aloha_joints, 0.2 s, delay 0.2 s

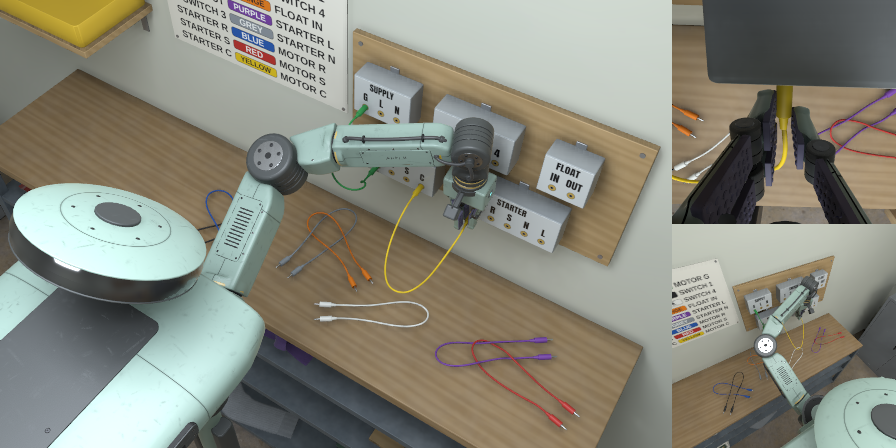R joints -16 115 78 81 -104 -101 -70, 734 -256 258, 18 0 -98, 3 -100 0, 11. Torso joints 620. Base. Camera -202 -593 1410, 52 37 -77, 56 -83 -1
[-0.285, 2.006, 1.364, 1.420, -1.812, -1.763, -1.222, 0.09, 0.620, 0.000, 0.000, 0.000]

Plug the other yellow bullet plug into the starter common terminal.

[-0.276, 2.002, 1.373, 1.396, -1.797, -1.759, -1.205, 0.00, 0.620, 0.000, 0.000, 0.000]
